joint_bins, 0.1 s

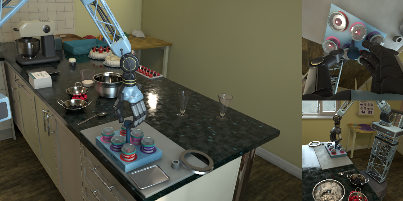R joints 4 45 -25 110 32 32 33, 625 -243 171, -1 -1 -100, 13 -99 1, 50, tips 0 -38 175, 30 35 178, 0 36 178, -30 35 178. Torso joints 764. Camera -228 -998 782, 73 55 -41, 61 -79 5

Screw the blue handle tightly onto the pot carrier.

134 126 137 128 115 125 99 84 128 128 128 128 128 128 128 128 128 128 128 128 128
